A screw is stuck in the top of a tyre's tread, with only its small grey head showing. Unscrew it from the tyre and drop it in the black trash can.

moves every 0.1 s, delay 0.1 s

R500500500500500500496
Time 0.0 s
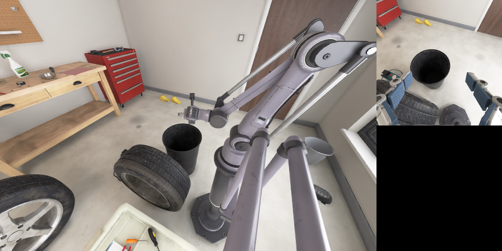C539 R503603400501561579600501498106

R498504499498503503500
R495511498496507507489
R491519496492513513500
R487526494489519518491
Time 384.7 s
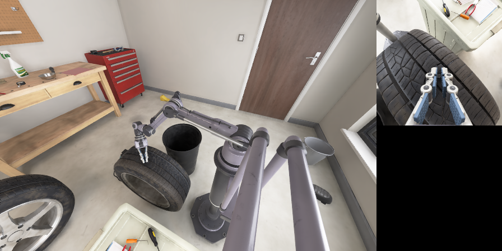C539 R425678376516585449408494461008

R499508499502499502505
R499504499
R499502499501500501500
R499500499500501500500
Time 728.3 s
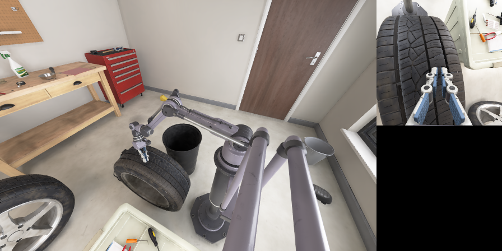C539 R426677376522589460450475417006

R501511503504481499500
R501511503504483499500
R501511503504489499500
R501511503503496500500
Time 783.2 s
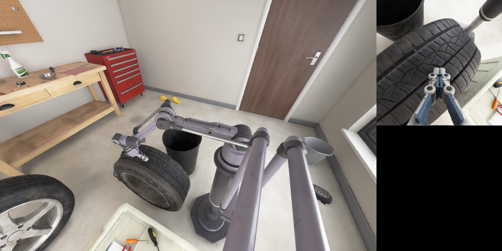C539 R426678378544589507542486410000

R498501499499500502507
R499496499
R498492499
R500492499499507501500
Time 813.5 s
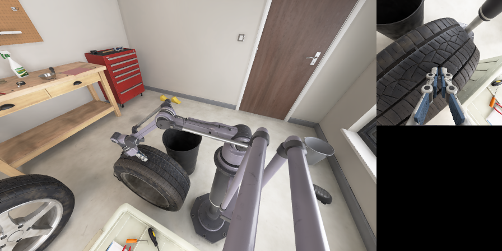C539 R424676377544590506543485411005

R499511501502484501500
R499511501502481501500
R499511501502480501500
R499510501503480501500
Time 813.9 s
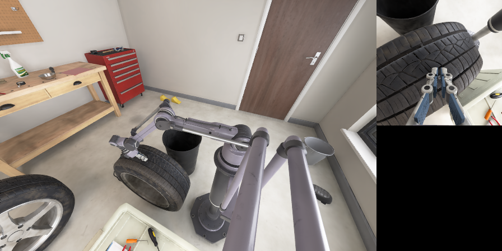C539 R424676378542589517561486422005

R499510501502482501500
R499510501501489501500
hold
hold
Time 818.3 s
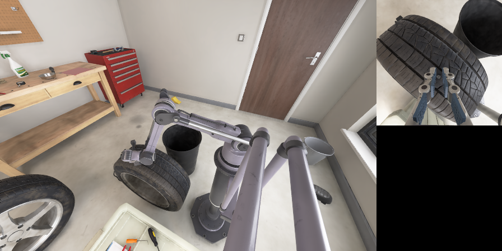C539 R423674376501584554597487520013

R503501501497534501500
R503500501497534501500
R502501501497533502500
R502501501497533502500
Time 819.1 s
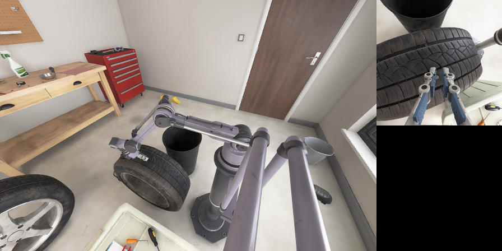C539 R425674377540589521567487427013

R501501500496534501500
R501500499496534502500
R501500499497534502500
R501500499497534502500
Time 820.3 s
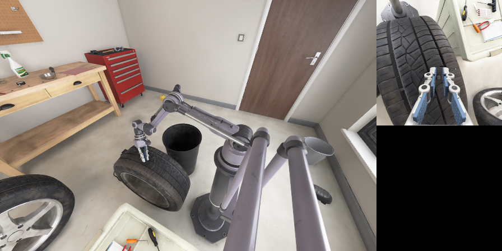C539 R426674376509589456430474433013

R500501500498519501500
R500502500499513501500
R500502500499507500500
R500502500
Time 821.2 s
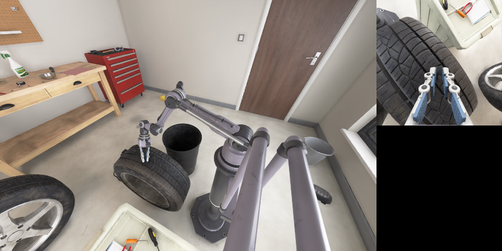C539 R426676376496588452415472455013

R499500503501491500500
R500500501
R501501498500498500500
hold
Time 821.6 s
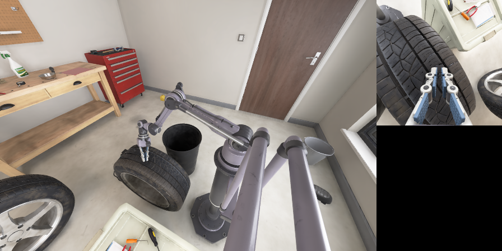C539 R426676377500588453419472448008

hold
hold
R500499501
R499499502
R500500500
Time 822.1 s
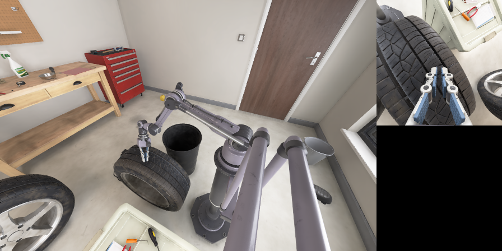C539 R426676376500588453420472448008

R501501498
hold
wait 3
R500501500
R500502500
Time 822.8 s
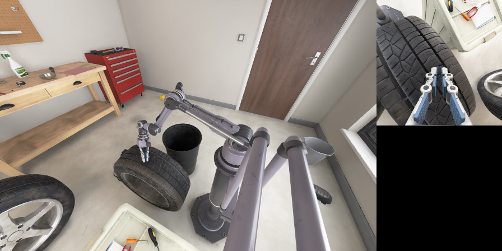C539 R426676376500588453420472448008

R500502500
R500502501
R500503502
R500504502
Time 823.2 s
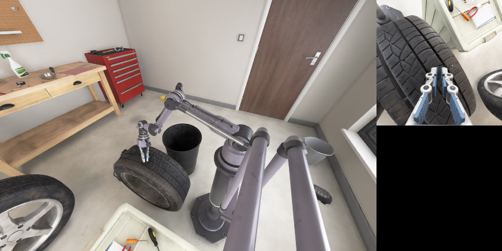C539 R426676376500588453420472448008

R500505502
hold
hold
R500501501
R500498500
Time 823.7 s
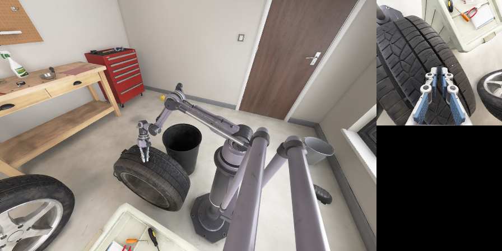C539 R426676376500588452420471448009

R499497501
hold
R500500500
R502501498
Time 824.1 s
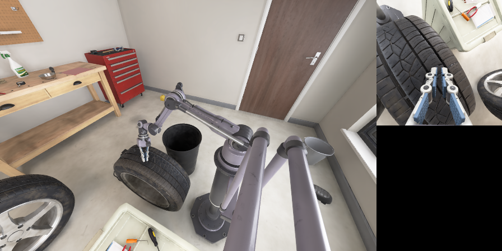C539 R426676376500588453420472448008

hold
hold
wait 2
R500501500
R500502500
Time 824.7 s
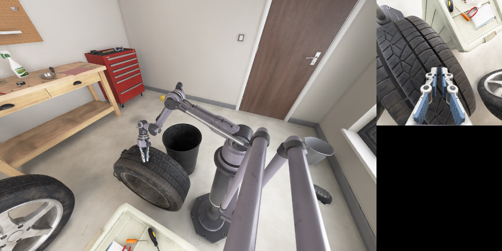C539 R426676376500588453420472448008

R499502500
R500503501
R500504502
R500505502
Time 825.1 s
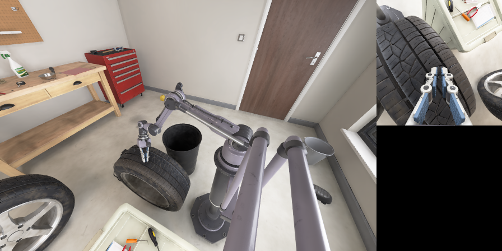C539 R426676376500588453420472448008

R500505502
hold
hold
R500501501
R500498500
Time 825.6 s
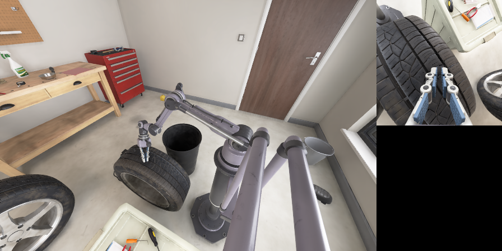C539 R426676376500588452420471448009

R499497500
R498498501
R500500500
R501501498
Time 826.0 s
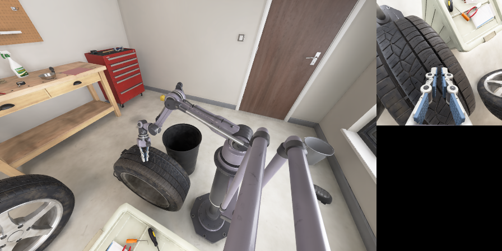C539 R426675376500588453420472448008

hold
hold
hold
R500499502
hold
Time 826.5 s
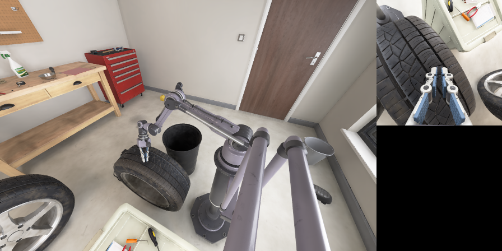C539 R426676376500588453420472448008

hold
R501501499
hold
hold
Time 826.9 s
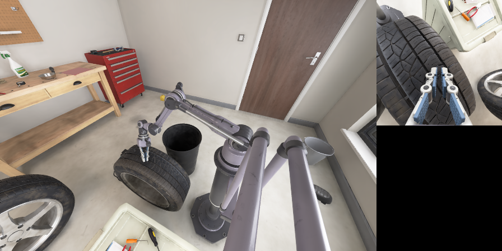C539 R426676376500588453420472448008

hold
R499500501
R498499501
R500500500
R501500498
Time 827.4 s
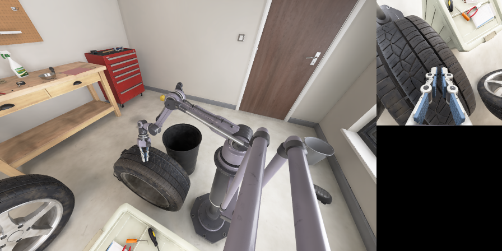C539 R426676376500588453420472448008

R501500498
hold
hold
R499500502
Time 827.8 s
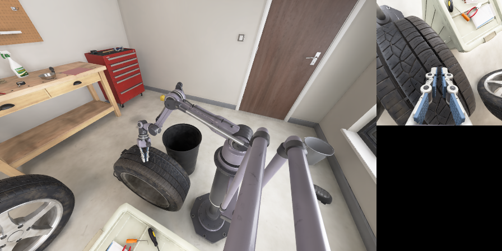C539 R426676376500588453420472448008

R499500503
R500500501
R501500498
hold
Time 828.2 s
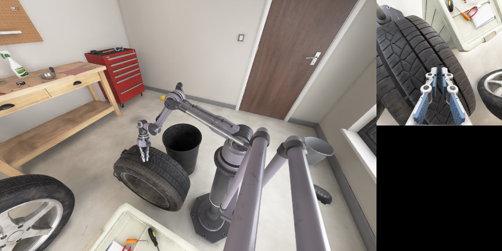C539 R426676376500588453420472448008

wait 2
R500501500
R500502500
R500502500
R500502500
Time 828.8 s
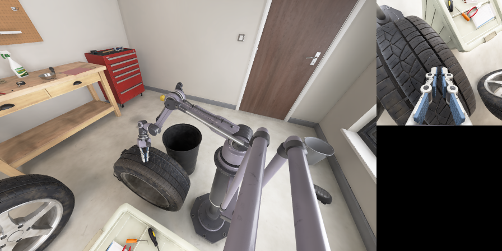C539 R426676376500588453420472448008

R500503501
R500504502
R500505502
R500505502
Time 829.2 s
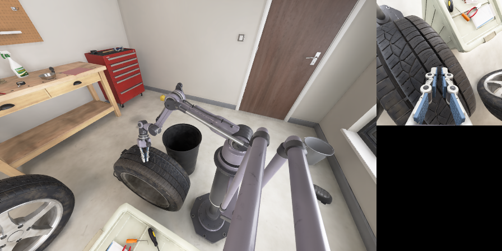C539 R426676376500588452420472448008

hold
hold
R500503501501500499504
R500501500
R499499500
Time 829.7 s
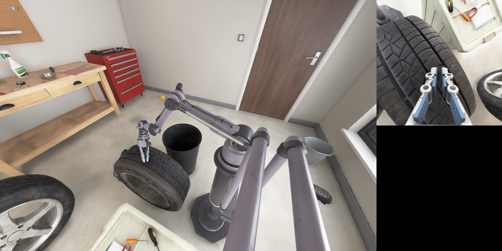C539 R426676376500588452420472447011

R499497499
R500496500
R500497500
hold
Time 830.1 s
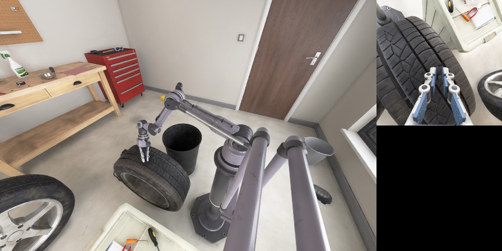C539 R426675376501588453420472447013

R500501500
hold
hold
hold
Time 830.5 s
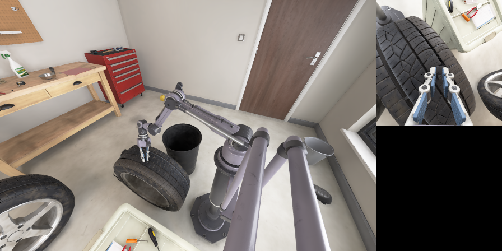C539 R426675376501588453420472447013

R499500501500500500496
R498501502
R499501500
R501501498
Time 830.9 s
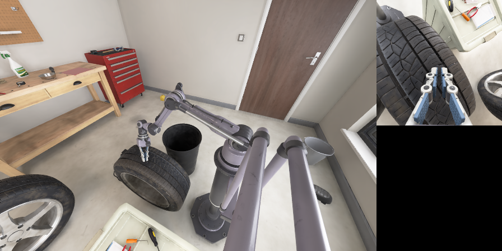C539 R426676377501588453420472447007

hold
hold
hold
R499499501
R499499502
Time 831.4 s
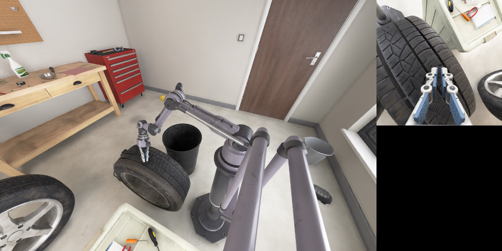C539 R426676376501588453420472447007

R500500500
R501500498
hold
hold
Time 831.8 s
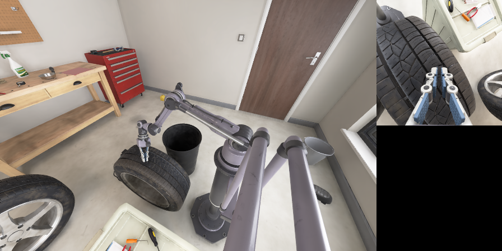C539 R426676376501588453420472447007

hold
R500502500
R500503500
R500502500
R500502500
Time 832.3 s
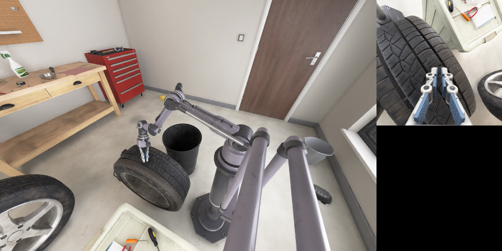C539 R426676376501588453420472447007

R500503501
R500503502
R500504502501501500500
R500505502
hold
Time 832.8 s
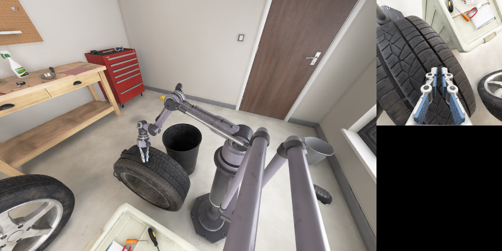C539 R426676376501588452420472447008

hold
R500501501
R500498501
R500497501
R499498502
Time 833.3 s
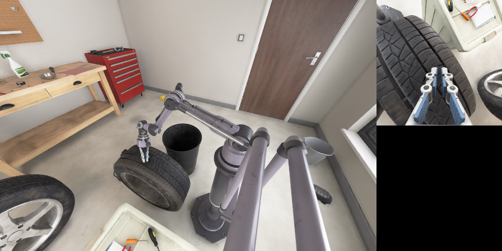C539 R426676376500588453419472448007

R500500501
R502501499
hold
hold
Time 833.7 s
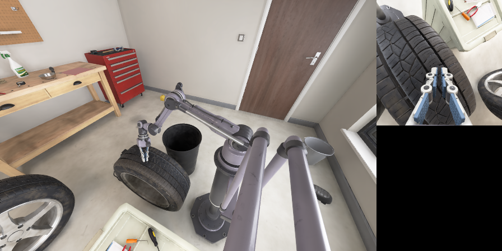C539 R426676376500588453419473448007

hold
R499500500
R498499501
R499500500
R501501499
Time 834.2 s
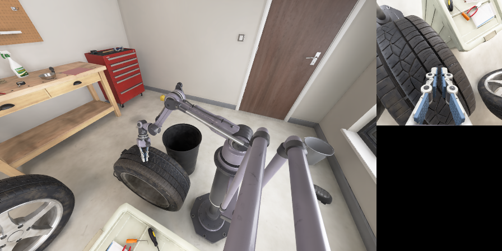C539 R426676376500588453419473448007

hold
R500500499
hold
hold
R499499501
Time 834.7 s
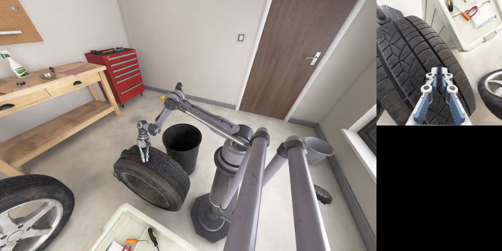C539 R426676376500588453419473448007

R499499502
hold
R501500499
hold
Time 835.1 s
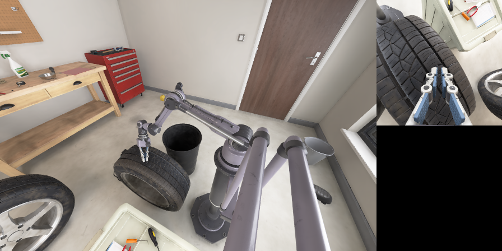C539 R426676376500588453419473448007

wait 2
R500501500
R500502500
R500503500
hold
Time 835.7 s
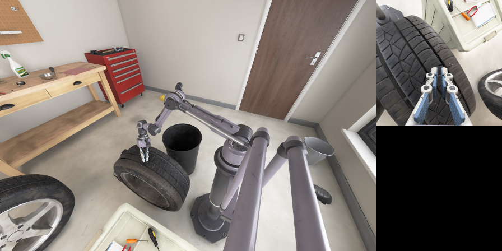C539 R426676376500588453419473448007

R500503501
hold
R500504502
R500505502
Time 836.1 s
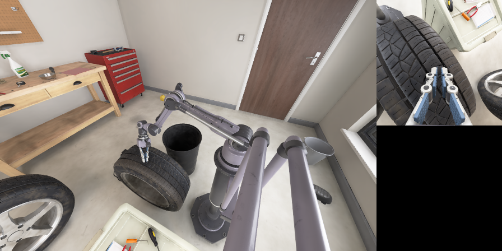C539 R426676376500588453419472448007

hold
hold
R500501501
R500497501
hold
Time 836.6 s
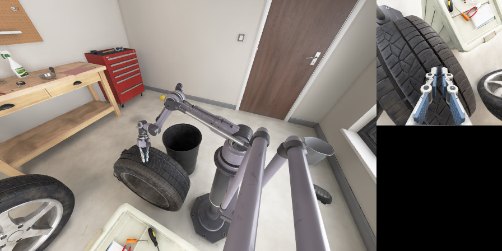C539 R426676376500588453419472448008

R499499502
R500500500
R501501498
hold
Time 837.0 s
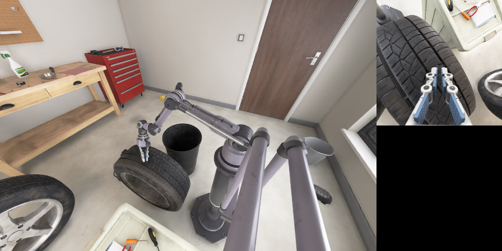C539 R426676376500588453419473448007

hold
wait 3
R500501500
R500502500
R500502501
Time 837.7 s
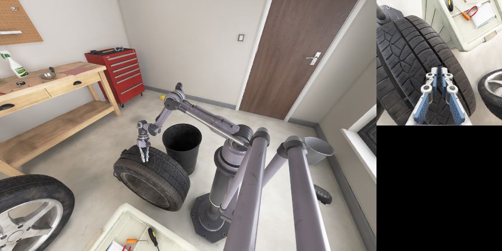C539 R426676376500588453419473448007

R500503502
R500504502
R500505502
hold
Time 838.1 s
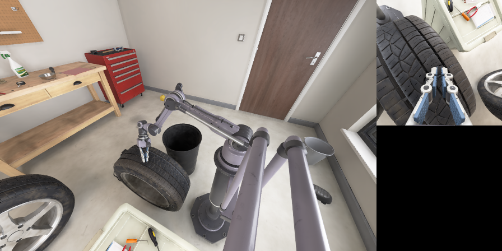C539 R426676376500588453419472448008

hold
R501506502
R500506502501500500492
R500508502
R499510502
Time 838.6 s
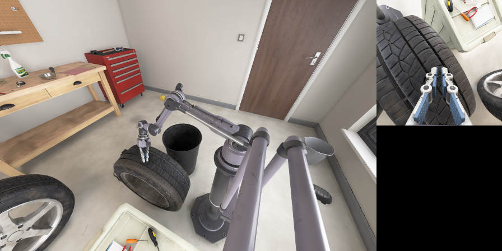C539 R426676376500588452420471448008

R500510502
hold
hold
R501510502503493499500
R501510502504485498500
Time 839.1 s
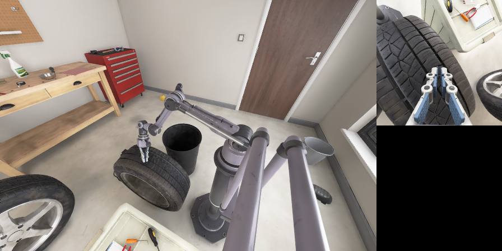C539 R426676376500588452421471447006

R501510503504482498500
R501510503504481498500
R501510503504481498500
R500510503504483498500
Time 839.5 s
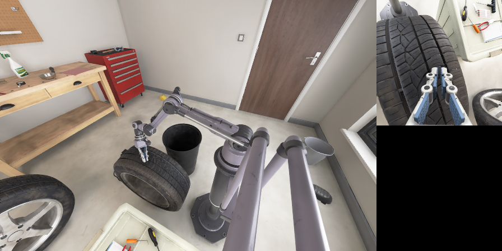C539 R426676376514589456438474426006

R500510503503489499500
hold
hold
R501510503504492500500
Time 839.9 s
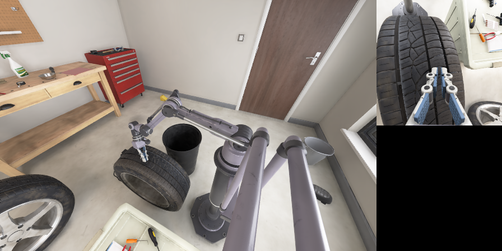C539 R425676377521589459448475419006

R501511503504484499500
R501511503504482499500
R501511504504482499500
R500511504504481499500
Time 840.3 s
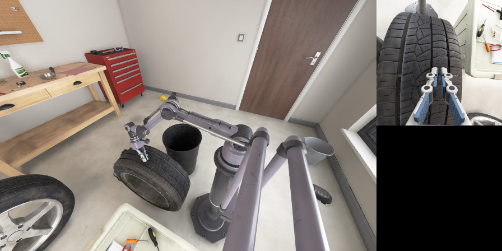C539 R425676377529590467466477409006

R500511504505481500500
R500511504505481500500
R500511504504483500500
R500511504503489500500
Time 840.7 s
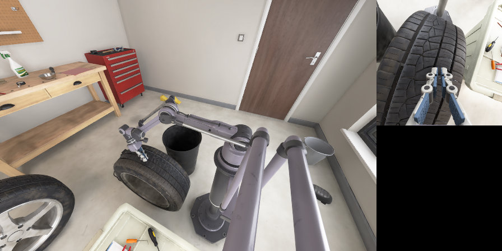C539 R425676377537590477490480403006

hold
hold
R500511503503492501500
R500511503504484501500
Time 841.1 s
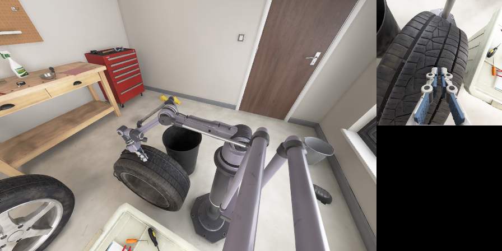C539 R425676377540590481499480402006

R500511503504482501500
R499511503504481500500
R499511503504481500500
R499511503503482501500
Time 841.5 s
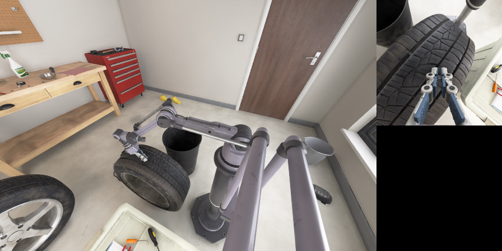C539 R425676377544590497527483405006

R499511504502489501500
hold
hold
hold
R500510503502491502500
